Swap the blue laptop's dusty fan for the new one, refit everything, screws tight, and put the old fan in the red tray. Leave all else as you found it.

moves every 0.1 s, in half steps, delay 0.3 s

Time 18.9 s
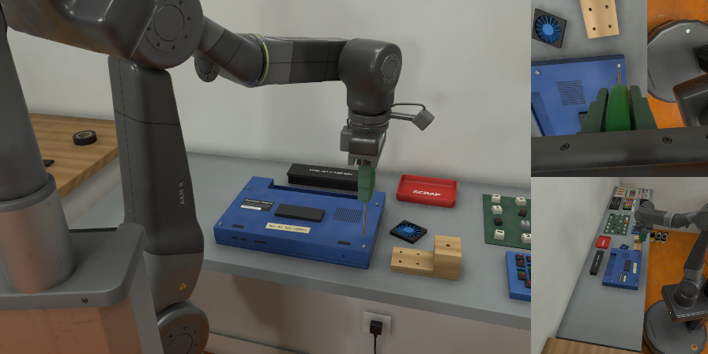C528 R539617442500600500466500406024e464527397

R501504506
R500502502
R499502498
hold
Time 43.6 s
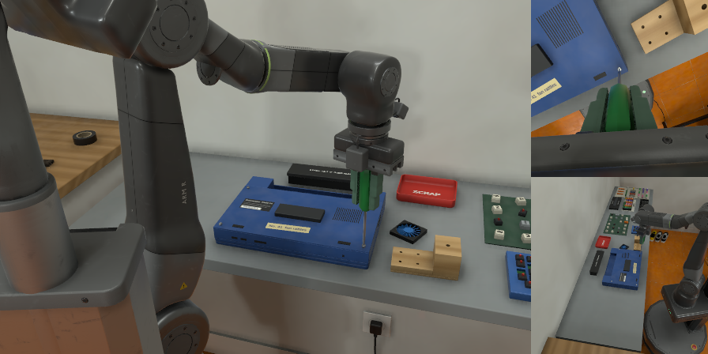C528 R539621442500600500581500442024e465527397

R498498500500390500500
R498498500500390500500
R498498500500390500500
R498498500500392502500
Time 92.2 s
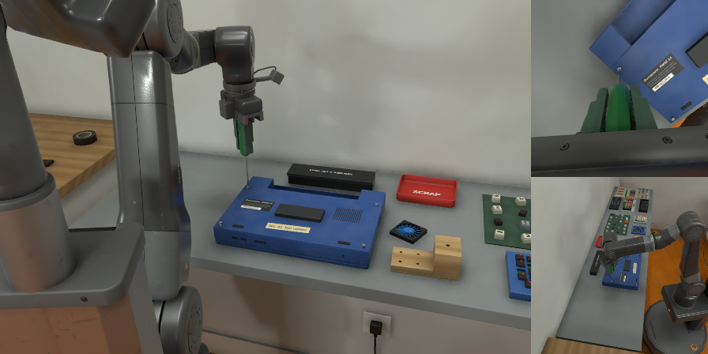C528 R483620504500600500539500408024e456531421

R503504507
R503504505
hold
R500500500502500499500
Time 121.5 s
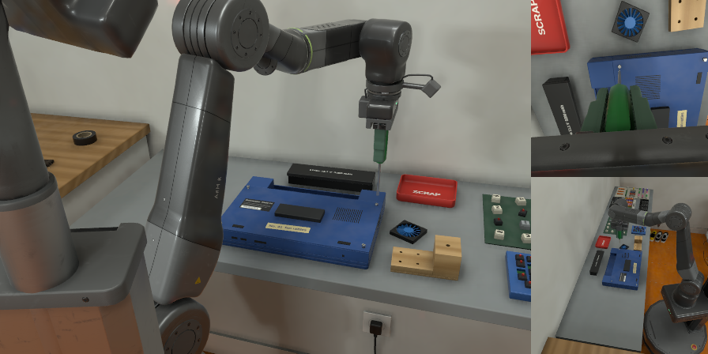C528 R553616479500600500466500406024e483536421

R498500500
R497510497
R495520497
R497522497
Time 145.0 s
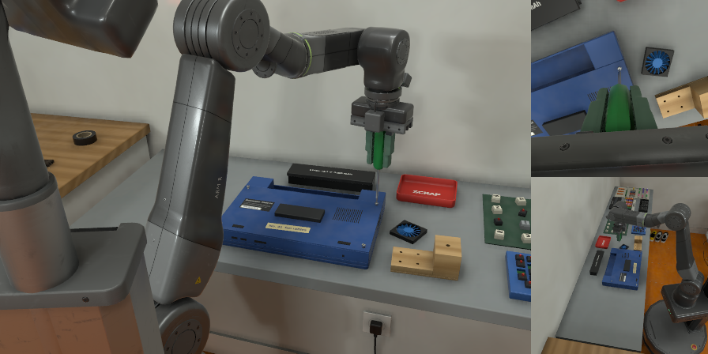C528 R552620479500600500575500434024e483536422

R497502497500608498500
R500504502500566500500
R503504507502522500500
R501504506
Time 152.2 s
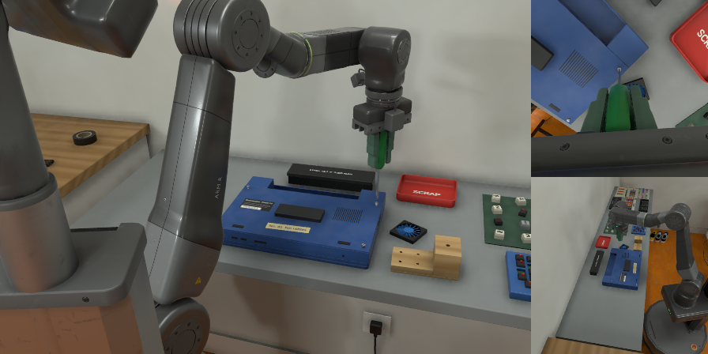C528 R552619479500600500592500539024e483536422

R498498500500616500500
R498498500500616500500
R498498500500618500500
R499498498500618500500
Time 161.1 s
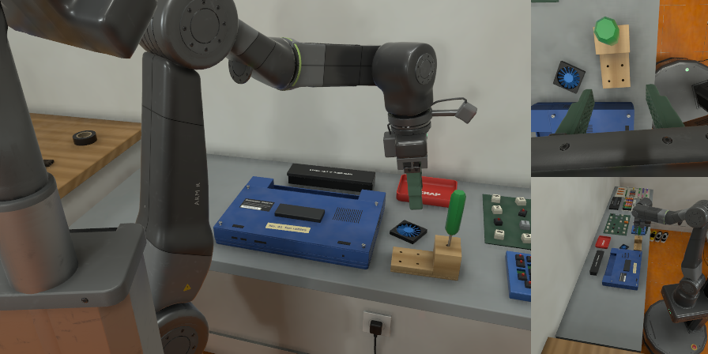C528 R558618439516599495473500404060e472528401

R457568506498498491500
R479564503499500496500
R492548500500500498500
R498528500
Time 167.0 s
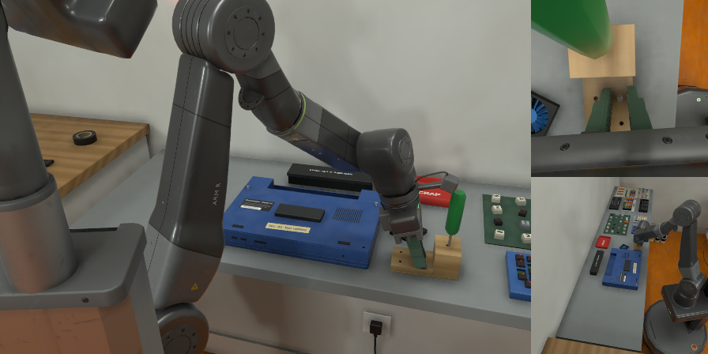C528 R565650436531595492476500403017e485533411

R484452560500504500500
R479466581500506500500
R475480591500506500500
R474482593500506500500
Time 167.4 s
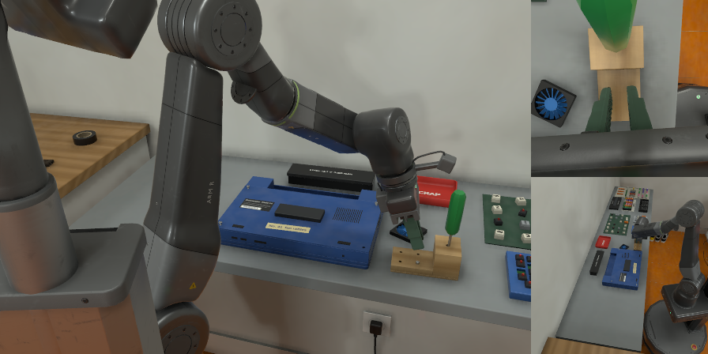C528 R563641442531595492475500403017e480532410

R476480593500506500500
R476482595500506500500
R477498581500506500500
R482526559
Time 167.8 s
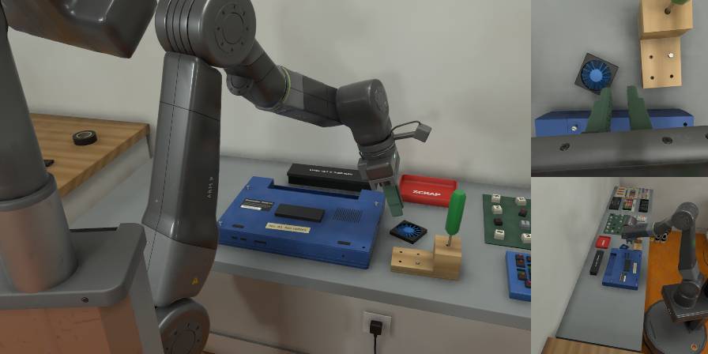C528 R558636462531595490470500404017e479533416

R490542535502502499500
R495538513
R498524500
R499510498
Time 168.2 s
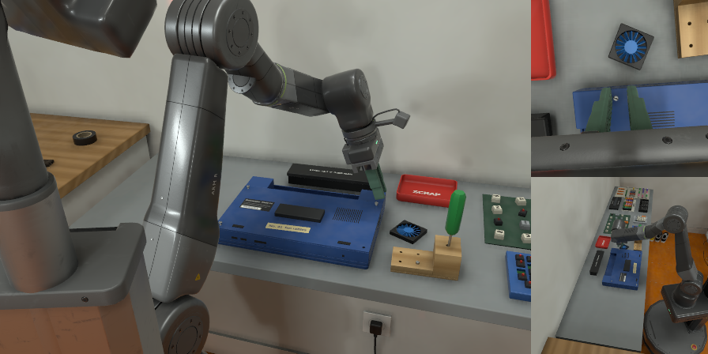C528 R554638478531594489467499406017e479537426

hold
hold
hold
hold
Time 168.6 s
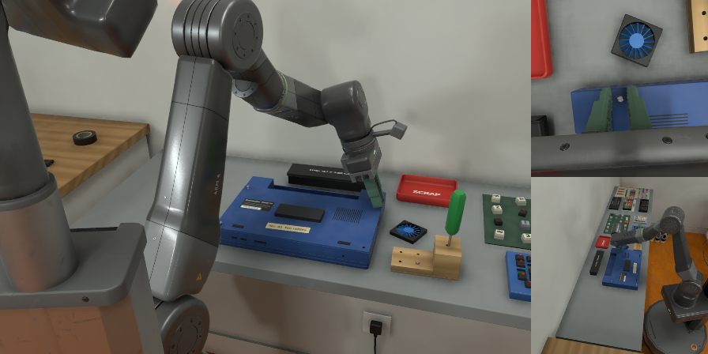C528 R554643479531594489467500406017e481539429

R499498498500500500490
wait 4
R498498500500500500497
hold
hold
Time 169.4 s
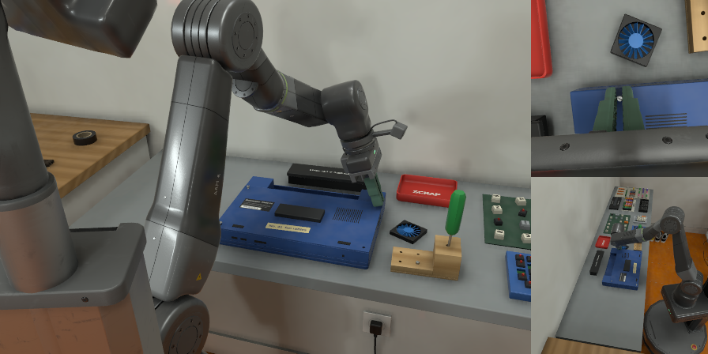C528 R554643478531595489467500406007e481539429

R498492500500500500507
R498476500
R502460490
R506446475
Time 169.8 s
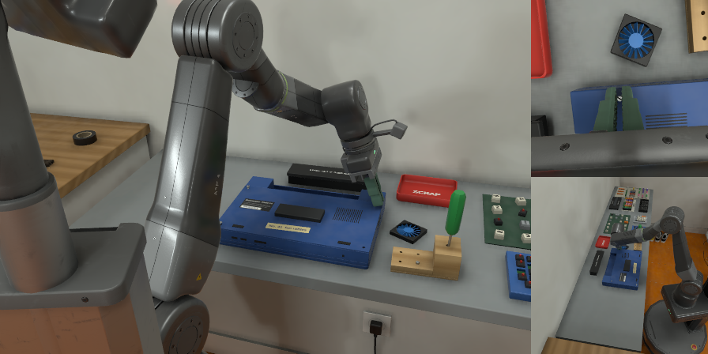C528 R554643479531595489467500406006e481539429

R516456448
R527486418
R533512401
R534518397
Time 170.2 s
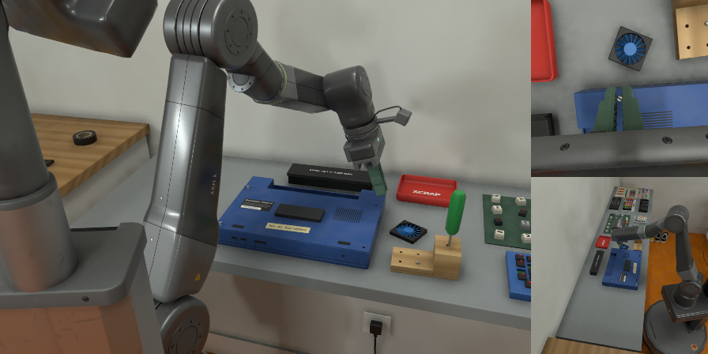C528 R554635476531595489467500406006e479536425

R533524403
R528534414
R518540439
R507540471
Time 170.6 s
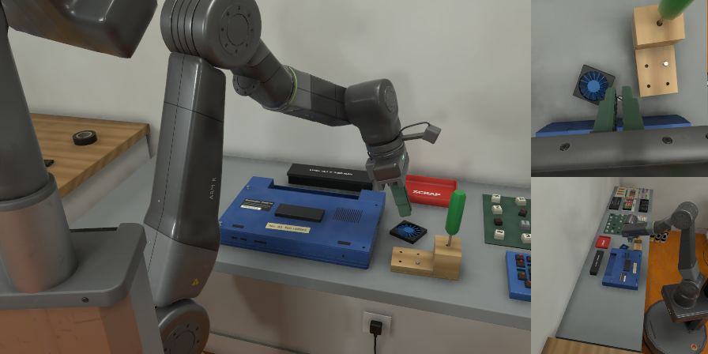C528 R563636454530595489467500406006e480534416

R500530492
R498514500
hold
hold
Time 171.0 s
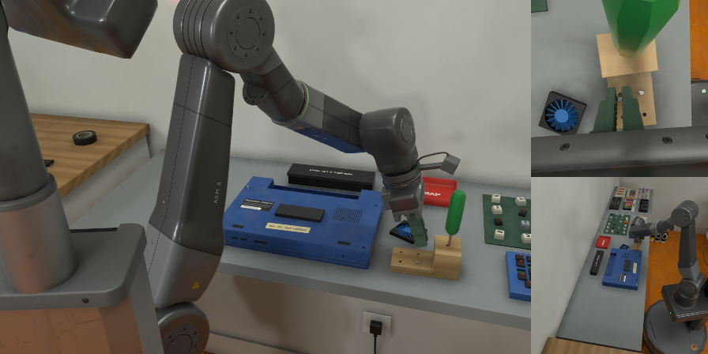C528 R567645443530595489467500406006e484534414

R498504500
R498512500
R498514500
R498510500
hold
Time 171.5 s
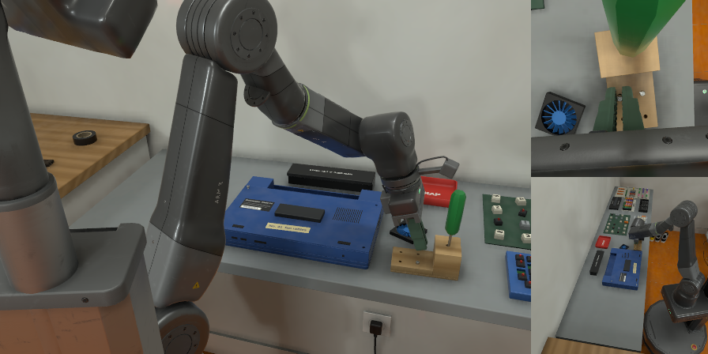C528 R567647443531595489467500406006e486535415

R500502500
hold
R498498500
hold
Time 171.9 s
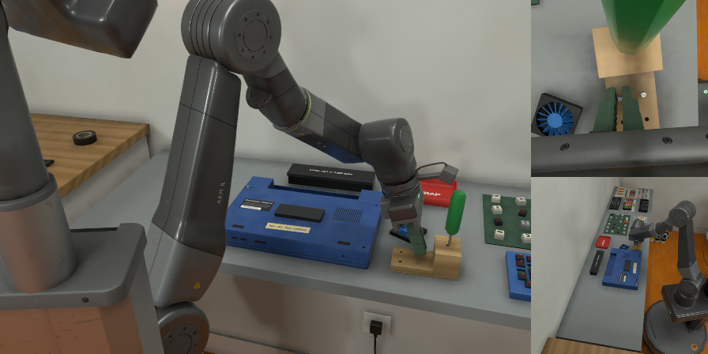C528 R567649443531595489467500406006e487535415

hold
R498502500
R498506500
hold
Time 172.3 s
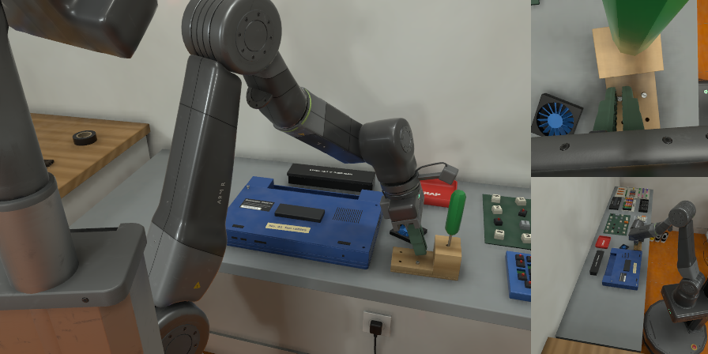C528 R567649443531595489467500406006e487535416

hold
hold
R498498500500500498511
hold
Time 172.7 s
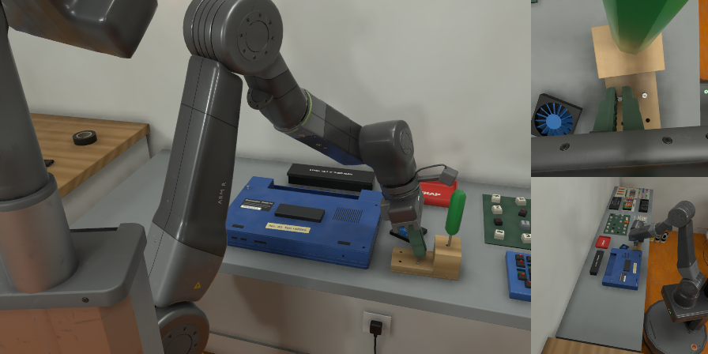C528 R567650443530595489467500406006e487536416

hold
hold
R498490500
R498472500
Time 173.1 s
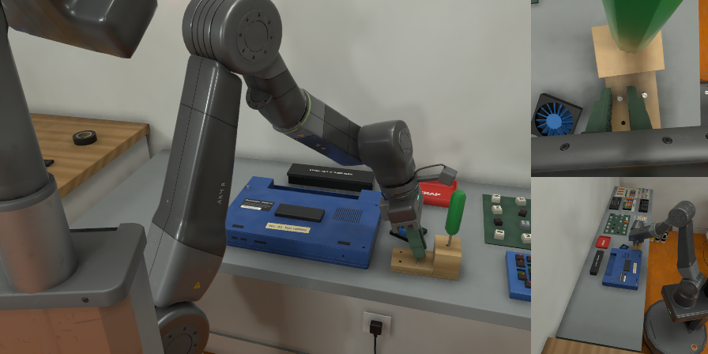C528 R567650443531594489467500406017e487536416

R481458504501500502500
R452452511503500505500
R424460519503500507500
R404476525502500509500
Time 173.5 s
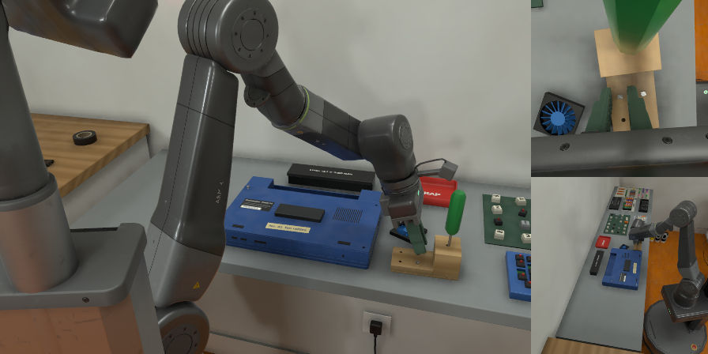C528 R566646443531594489467500406017e486535415

R395488527504500511500
R393492526504500511500
R391492526504502511500
R391492528504502511500
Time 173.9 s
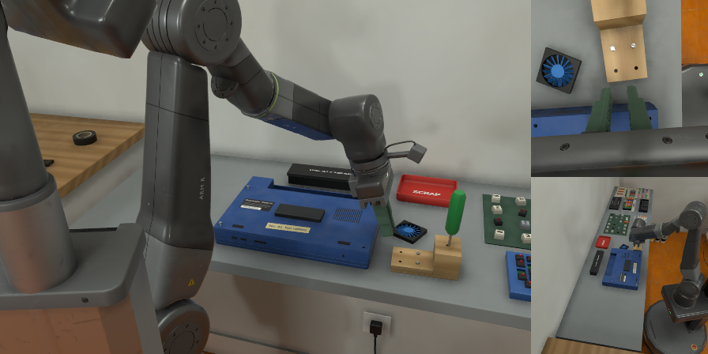C528 R549639448526596491467500406017e474530409

R393492528504500511500
R393492528504500511500
R391492526504500511500
R393492526506500512500
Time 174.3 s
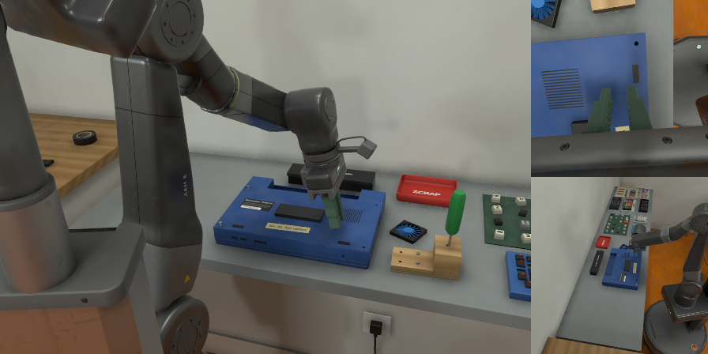C528 R525637454518598493466500406017e464527403

R393492526506502512500
R393490528504502511500
R391490528504500511500
R392492530506500512500
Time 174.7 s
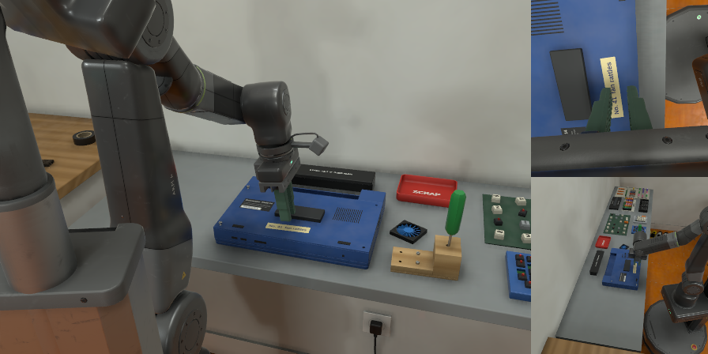C528 R501636459511599496466500406017e456526396

R404506525504500511500
R426532520502500509500
R454546514
R480546506501502504500
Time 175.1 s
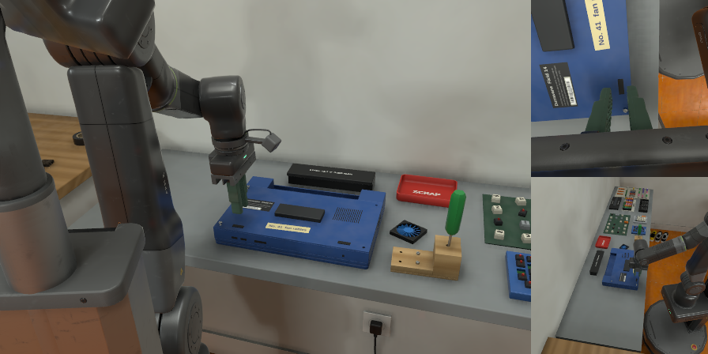C528 R478634465504600499466500406017e453526391

R496530501
R500512500
R500502500
hold
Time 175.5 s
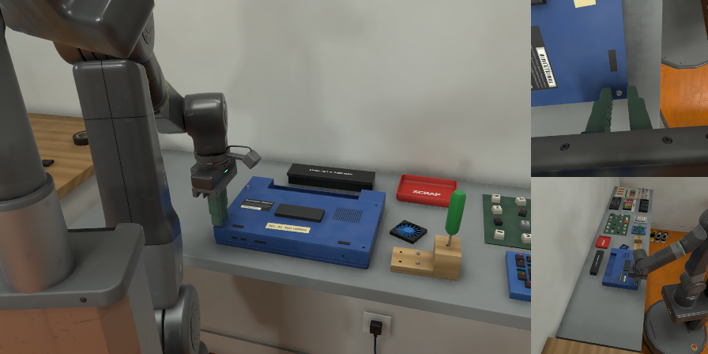C528 R469643467500600499465499406017e453526397

hold
hold
R500500500500500498490
hold
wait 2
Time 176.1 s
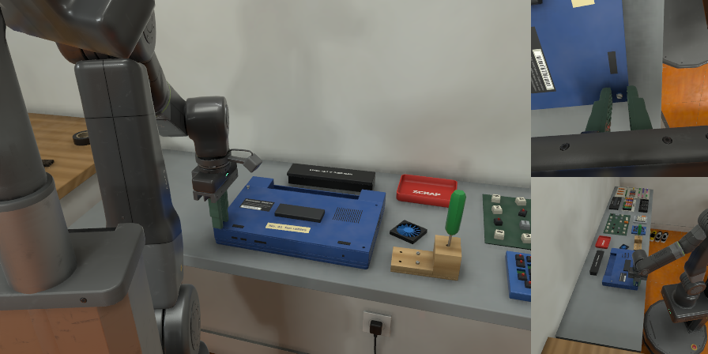C528 R470644467500600500465500406017e453526398

R499496498500500500497
R499486498
R502472499
R509452498500500500507
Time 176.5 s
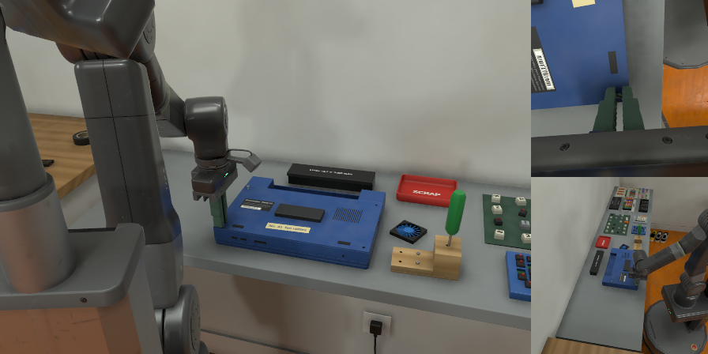C528 R469644467501600500465500406006e453526398

R522442493
R555462486
R585490479
R600504476500500500500
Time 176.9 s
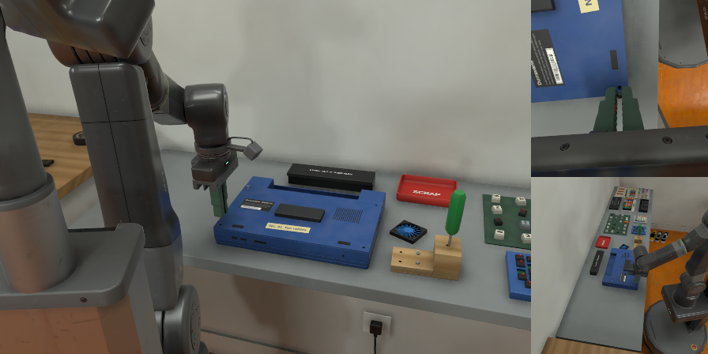C528 R470637467501600500465500406006e453526393

R601508472
R601508472
R601508474
R601510474
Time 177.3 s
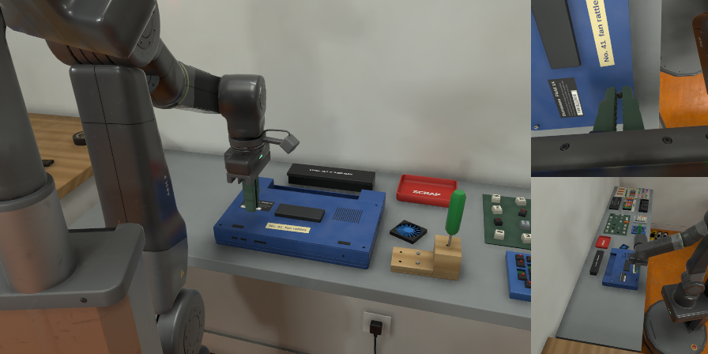C528 R490633462499600500465500406006e454526392

R601510474
R601508474
R601508474
R601508474
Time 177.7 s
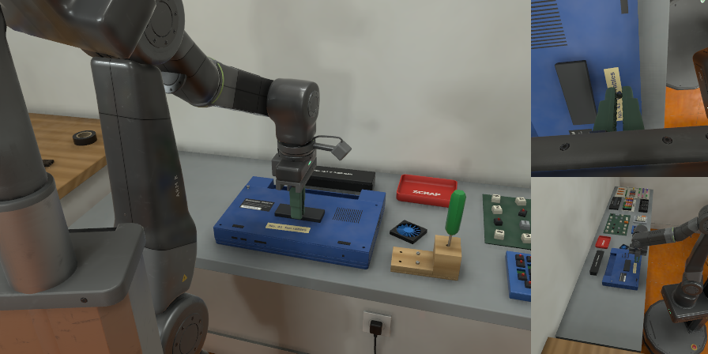C528 R512635457500600500465500406006e459526398

R601508474
R601508474
R596512475
R585524479
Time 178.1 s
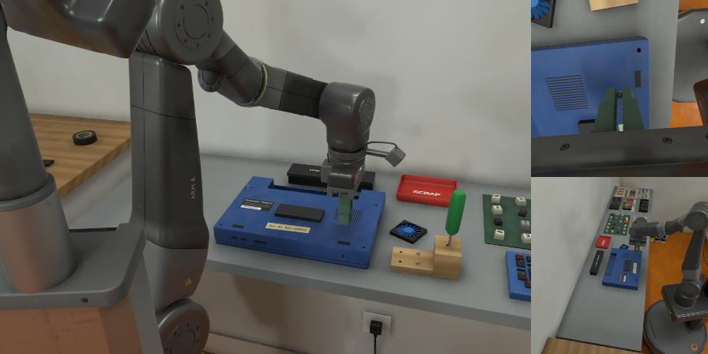C528 R532636452500600500465500406006e469528405

R568534481
R538536488
R511532496
R500520500
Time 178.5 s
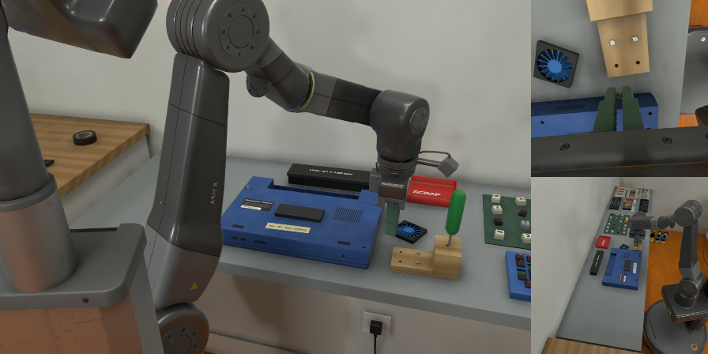C528 R553640447500600500465500406006e483533411

hold
hold
hold
R498506500
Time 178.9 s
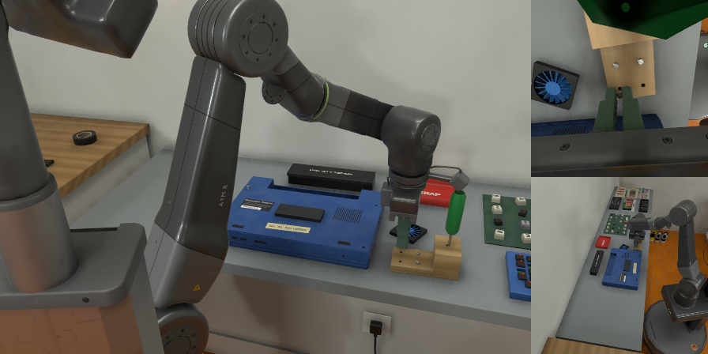C528 R558647446500600500465500406006e489536413

R498512500
R498512500
R498510500
hold
hold
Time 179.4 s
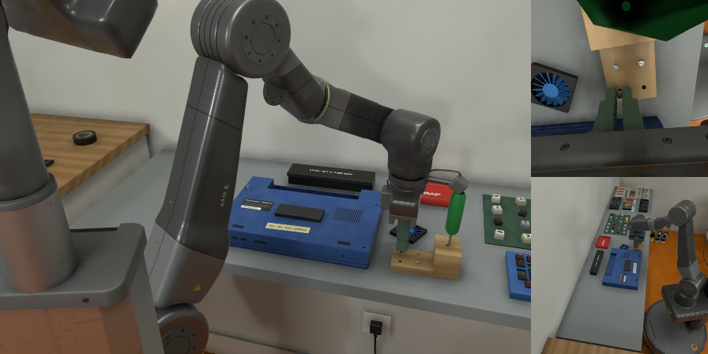C528 R558649446500600500465500406006e490536414

hold
R498502500
R498506500
hold
hold
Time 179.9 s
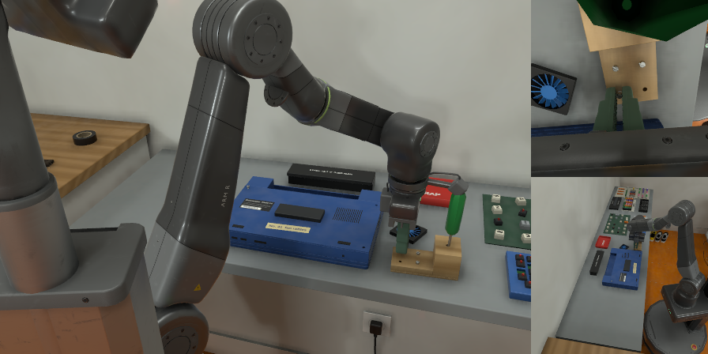C528 R558650446500600500465500406006e490536415

hold
R498500500500500500511
hold
hold
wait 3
